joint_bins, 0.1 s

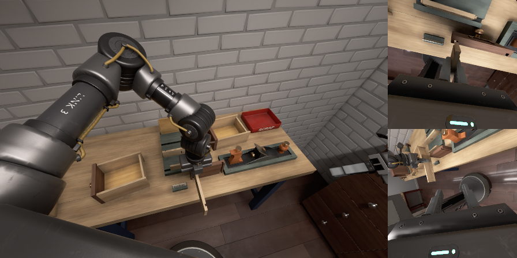R joints 85 78 -83 113 -63 35 111, 420 -348 1158, 0 71 -71, 39 -65 -65, 45. L joints 99 5 -122 114 -58 -5 42, 408 73 998, 0 1 -100, 44 -90 0, 9. Torso joints 883. Base. Camera 127 17 1577, 66 14 -74, 21 -98 0

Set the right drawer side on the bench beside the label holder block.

128 128 128 128 128 128 128 105 127 128 127 127 128 127 127 0 128 128 128 128
